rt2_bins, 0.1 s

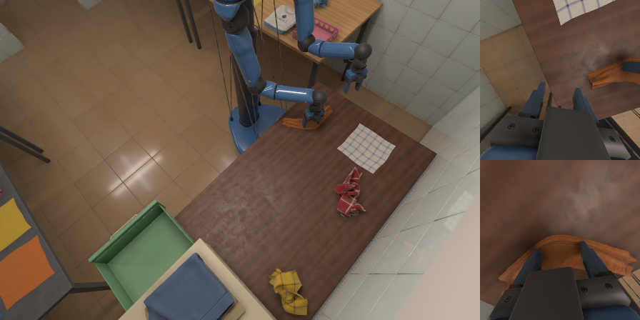R 437 -36 17, 0 0 -100, -50 -86 0, 76. L 495 212 127, 14 -9 -99, -51 -86 0, 56. Base. Camera 766 -811 1232, -35 25 -90, 71 70 -8

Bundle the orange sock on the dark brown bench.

0 127 128 128 128 128 128 77 128 128 128 128 128 128 104 128 128 128
